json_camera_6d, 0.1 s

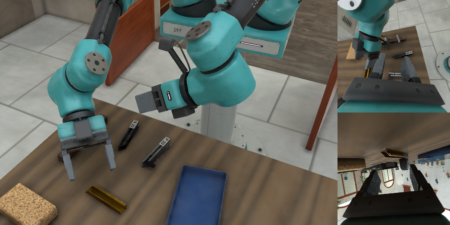R -158 117 747, 28 93 -22, 94 -22 27, 72. L -40 -24 771, -78 20 59, 56 -21 80, 40. Camera 625, 0 -77 -63
{"right": {"position": [-0.158, 0.117, 0.747], "rotation": [-0.203, 0.287, 0.936, 0.937, -0.220, 0.271], "gripper": 0.072}, "left": {"position": [-0.040, -0.024, 0.771], "rotation": [-0.281, -0.958, -0.052, 0.557, -0.207, 0.804], "gripper": 0.040}}

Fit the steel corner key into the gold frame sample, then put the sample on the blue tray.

{"right": {"position": [-0.157, 0.121, 0.747], "rotation": [-0.204, 0.287, 0.936, 0.937, -0.220, 0.272], "gripper": 0.072}, "left": {"position": [-0.040, -0.024, 0.771], "rotation": [-0.281, -0.958, -0.052, 0.557, -0.207, 0.804], "gripper": 0.040}}
